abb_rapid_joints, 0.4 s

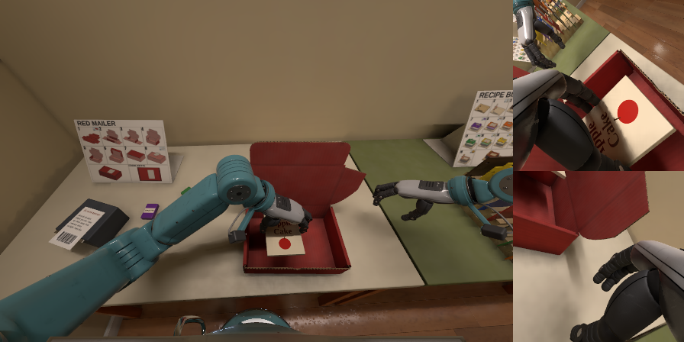R joints -10 70 11 110 96 -59 -43, 398 -381 118, 4 5 -100, 64 77 7, 59, tips 15 10 124, 21 84 125, 4 84 125. L joints 43 8 -54 115 49 -88 -13, 338 -68 124, 3 1 -100, -5 100 0, 85, tips 16 3 124, 21 -97 125, 4 -98 126. Torso joints 332. Base. Head 0 48. Camera 138 0 566, 67 0 -74, 0 -100 0
T_ROB_R: MoveAbsJ [-9.8,69.8,11.3,109.8,95.9,-59.1,-42.5], vmax, fine, tool0;
T_ROB_R: g_MoveTo 59.4;
T_ROB_R: Set_thumb [14.7,9.7,124.2];
T_ROB_R: Set_index [20.9,84.5,125.3];
T_ROB_R: Set_middle [4.3,83.7,124.7];
T_ROB_L: MoveAbsJ [42.7,8.3,-54.0,115.0,48.8,-88.3,-12.8], vmax, fine, tool0;
T_ROB_L: g_MoveTo 85.2;
T_ROB_L: Set_thumb [15.5,3.1,123.9];
T_ROB_L: Set_index [21.3,-96.5,124.9];
T_ROB_L: Set_middle [4.1,-97.6,125.5];
Set_torso [332.2];
Set_base [0.0,0.0,0.0];
Set_head [0.0,48.0];

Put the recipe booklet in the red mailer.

T_ROB_R: MoveAbsJ [-9.8,69.9,11.4,110.0,95.9,-59.1,-42.3], vmax, fine, tool0;
T_ROB_R: g_MoveTo 59.6;
T_ROB_R: Set_thumb [14.8,9.4,124.2];
T_ROB_R: Set_index [21.0,84.3,125.3];
T_ROB_R: Set_middle [4.3,83.9,124.8];
T_ROB_L: MoveAbsJ [47.6,-1.3,-62.1,97.9,46.2,-78.3,-12.9], vmax, fine, tool0;
T_ROB_L: g_MoveTo 70.6;
T_ROB_L: Set_thumb [15.1,-10.8,124.9];
T_ROB_L: Set_index [20.8,-86.4,126.0];
T_ROB_L: Set_middle [4.2,-94.6,126.0];
Set_torso [331.3];
Set_base [-0.2,-0.2,0.0];
Set_head [-0.2,48.0];
